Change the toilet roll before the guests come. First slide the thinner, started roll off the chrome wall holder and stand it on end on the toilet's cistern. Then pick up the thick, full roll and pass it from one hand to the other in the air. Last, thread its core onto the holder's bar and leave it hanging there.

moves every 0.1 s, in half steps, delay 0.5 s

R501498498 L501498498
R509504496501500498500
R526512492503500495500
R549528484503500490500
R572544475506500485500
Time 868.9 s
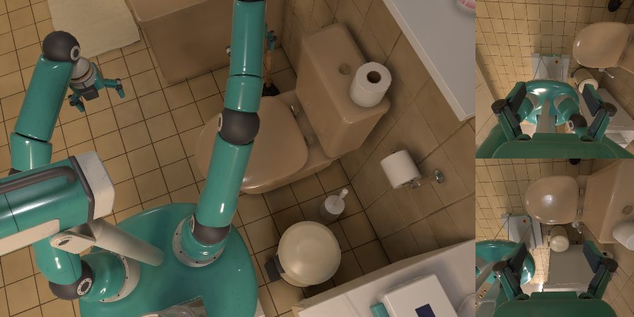C571 R500736405500600500594500535096e492704339 L402732371500600500594500535096e380703309

R585554469508500482500 L500496500
R589558466509500480500
R587560465509500480500
R587560463509498480500
R586558460509498480500
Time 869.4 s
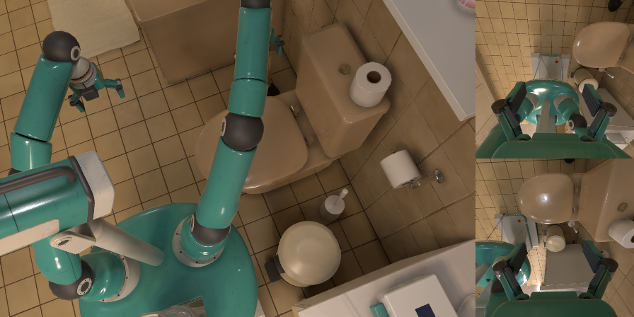C571 R512744402508600503593491535096e496701332 L402732371500600500594500535096e380703309

R584558459509498480500
R583558458510500478500
R584558456512500479500
R585558454511498481500
R583558453511498481500
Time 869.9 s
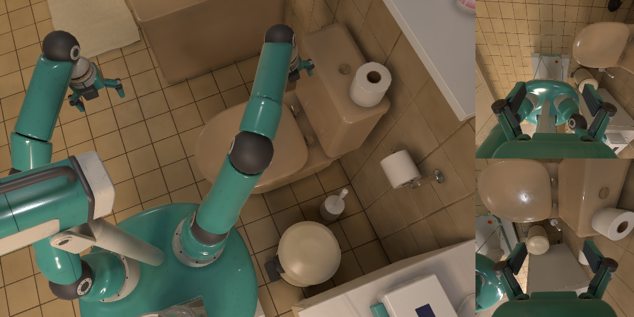C571 R533759393524596511590474534096e499697318 L402732371500600500594500535096e380703309

R583556453511498481500
R583554449510496483500
R582552446512496484500
R583552445514496485500
R582550443513494486500
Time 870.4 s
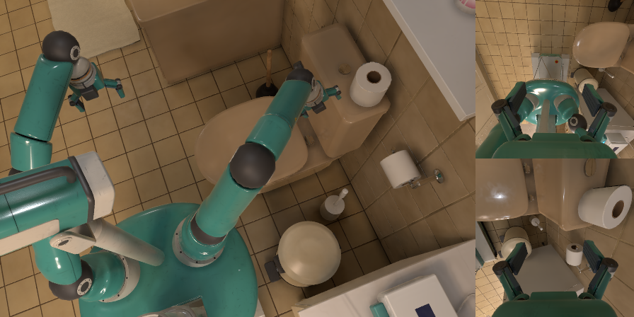C571 R556776381540589521584455532096e500696312 L402732371500600500594500535096e380703309

R583550442513494486500
R583548437513494486500
R582546435513494486500
R583542433514492487500
R582542432514492487500
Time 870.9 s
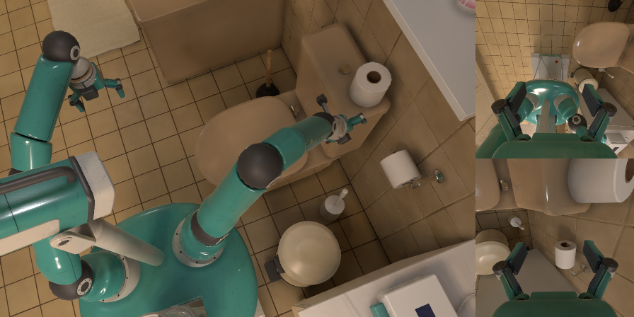C571 R579792366551579533574440529096e505698313 L402732371500600500594500535096e380703309

R577542432513492489500
R575540431513492489500
R563532440511494493500
R544522456509496496500
R524508475505498496500
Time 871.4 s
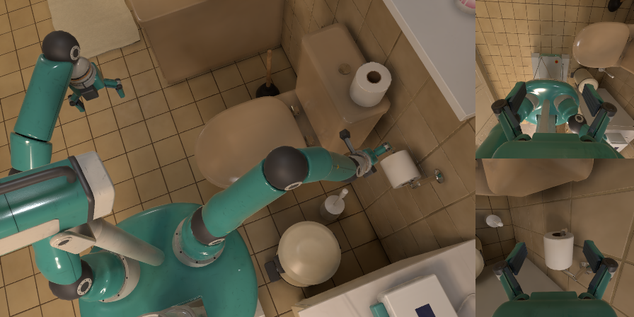C571 R600805348557568547565429525096e521708313 L402732371500600500594500535096e380703309

hold
R503498499
hold
hold
hold
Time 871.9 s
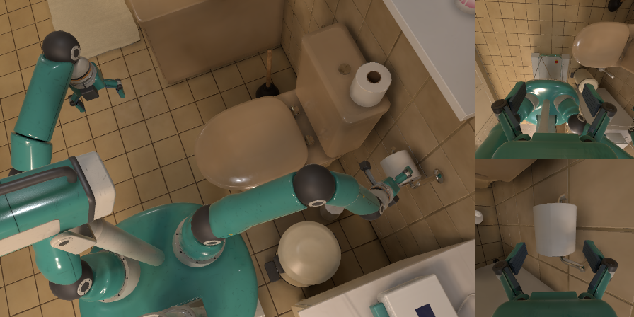C571 R612812336557561554560423523096e534720307 L402732371500600500594500535096e380703309

hold
hold
R500496500
hold
R500496500
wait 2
R502498501
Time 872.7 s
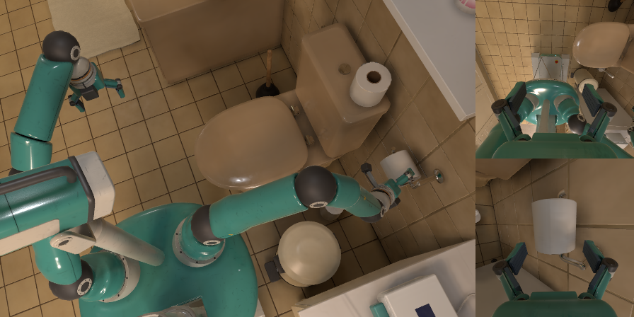C571 R612812337558561554560423523096e534720307 L402732371500600500594500535096e380703309

R508504507
R515512514
R525524521
R530530527
R529530529
R527524525
R523520520
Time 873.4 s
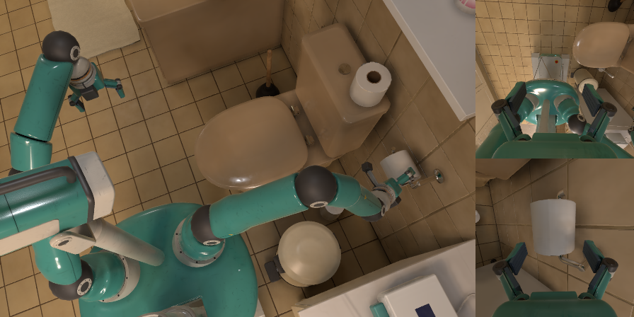C571 R615814339558561554560423523096e535721307 L402732371500600500594500535096e380703309

R518516517
R514514513
R509508508
R505502503
R502498501
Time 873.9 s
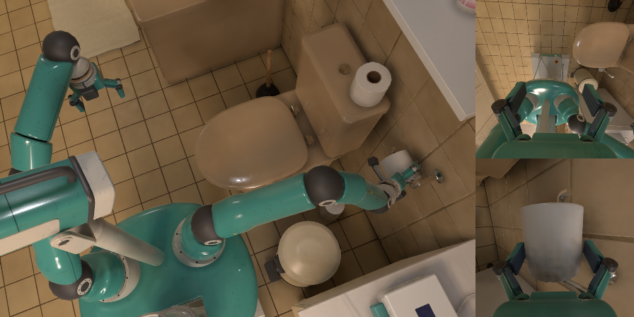C571 R622820345558561554560423523096e541730310 L402732371500600500594500535096e380703309

hold
R500498500
R500498500502500501479
hold
hold
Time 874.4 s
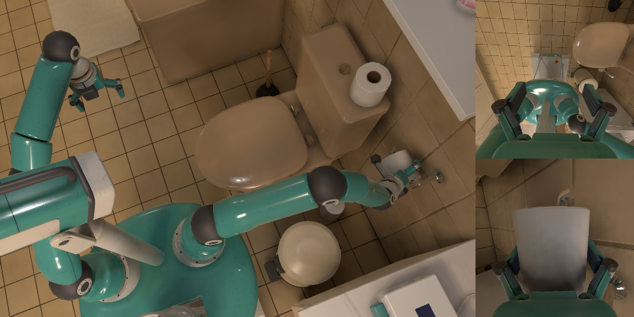C571 R624823347558561554560423523096e542733311 L402732371500600500594500535096e380703309

hold
hold
hold
hold
hold
hold
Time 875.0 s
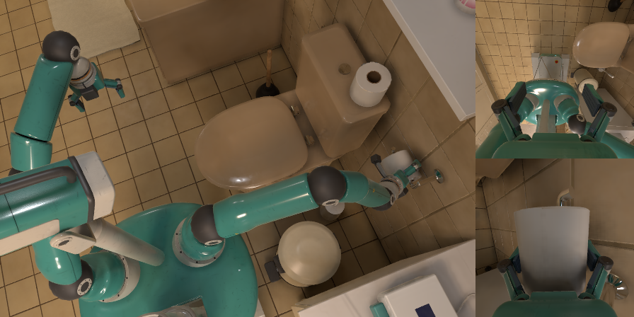C571 R624823347557561555560423522087e542733311 L402732371500600500594500535096e380703309

hold
R502502501
R502498501
R498492503502500501500
R495482509505498503500
R491474516511498504500
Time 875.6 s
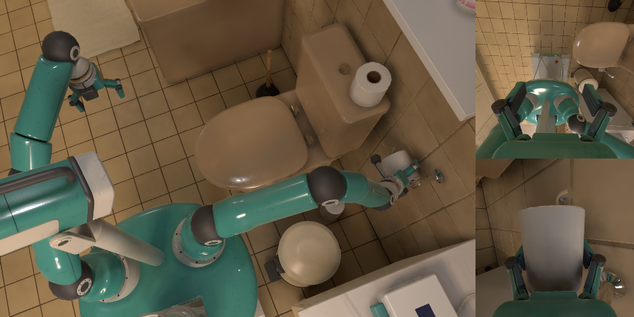C571 R623822347557561555560423522079e542733311 L402732371500600500594500535096e380703309

R487478527515500506500
R480486542519500507500
R478488554524498510500
R476486560528498512500
R476482560532498512500
R477476559536498514500
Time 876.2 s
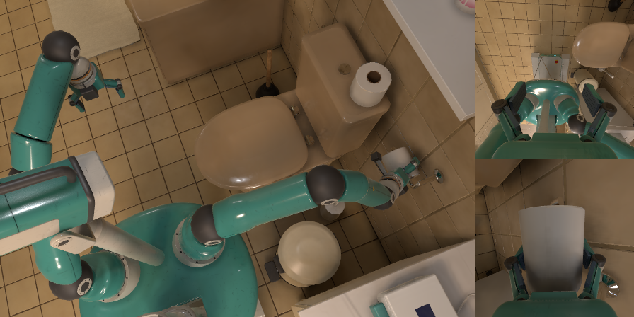C571 R621818352555558560563424516079e541731311 L402732371500600500594500535096e380703309

R481468552538498515500
R483458548536498514500
R484448544534498513500
R486440540532500512500
R487436530525500505500
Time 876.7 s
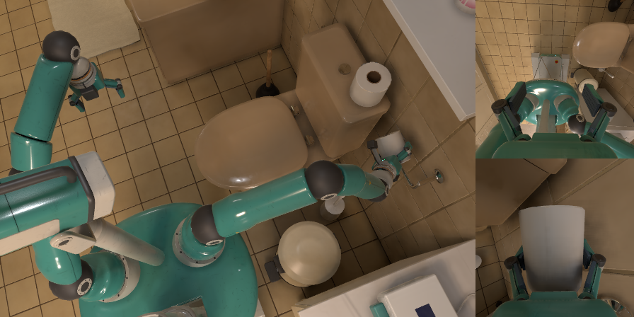C571 R615814367548544576571430495079e541733315 L402732371500600500594500535096e380703309

R487434518513502494500
R487430502498506483500
R488428488487508474500
R487428483481508468500
R485428486480508467500
